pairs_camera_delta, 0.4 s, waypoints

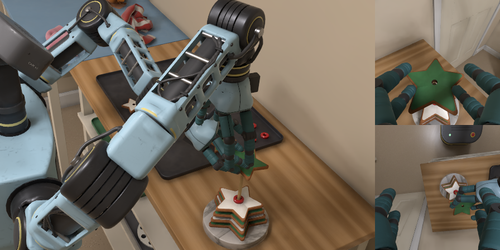R 64 23 864, -4 79 61, -37 -58 73, 112, tips 19 -66 131, 19 66 131, -19 66 131, -19 -66 131. L 116 64 1049, 81 54 21, -19 59 -78, 71, tips 19 44 130, 19 -44 131, -19 -40 131, -19 30 131. Base. Camera 912, 4 -79 -61

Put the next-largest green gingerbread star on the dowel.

R: position x=+0 y=+0 z=+0 rotation rx=+0.0 ry=+0.0 rz=-0.1 | L: position x=+0 y=+6 z=+4 rotation rx=-0.3 ry=+0.3 rz=+0.6 grip=+1 thumb thumb_x=+0 thumb_y=+0 thumb_z=+0 index index_x=+0 index_y=+0 index_z=+0 middle middle_x=+0 middle_y=+12 middle_z=-1 ring ring_x=+0 ring_y=-14 ring_z=-3 | base forward=+0 left=+0 turn_left=+0.0
